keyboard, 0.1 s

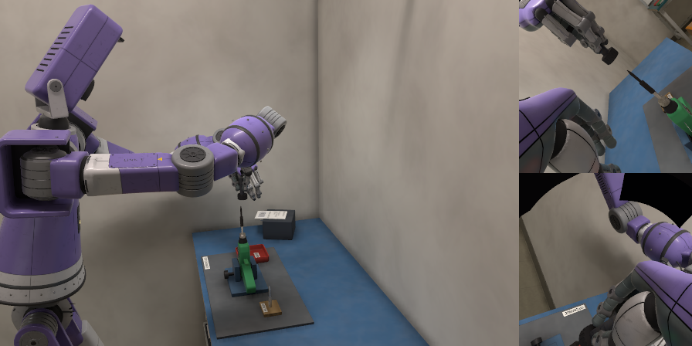R -69 450 1336, 1 100 3, -74 -1 67, 5, tips 15 36 125, 24 56 125, 6 57 126, -10 43 57. L -41 531 1483, 36 92 -17, -35 30 89, 18, tips 15 -30 125, 24 -63 125, 6 -63 125, -10 -40 66. Base. Camera 771, -1 29 96, 100 4 0

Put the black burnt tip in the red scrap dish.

R> d10 r2 s17 i1 e2 x5 L> a1 r3 s7 q3 j1 x1
